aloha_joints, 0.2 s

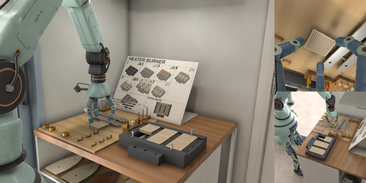R joints -18 31 106 -3 36 20, 451 148 54, 0 0 -100, 100 1 0, 69, tips 0 -43 147, 37 21 147, -36 21 146. Torso joints 291. Base. Camera -246 -577 405, 77 59 -24, 61 -79 2
[-0.306, 0.542, 1.856, -0.059, 0.626, 0.346, 0.49, 0.000, -0.043, 0.147, 0.037, 0.021, 0.147, -0.036, 0.021, 0.146, 0.291, 0.000, 0.000, 0.000]

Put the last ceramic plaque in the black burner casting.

[-0.305, 0.576, 1.857, -0.061, 0.592, 0.349, 0.49, 0.000, -0.043, 0.147, 0.038, 0.022, 0.147, -0.036, 0.021, 0.146, 0.291, 0.000, 0.000, 0.000]
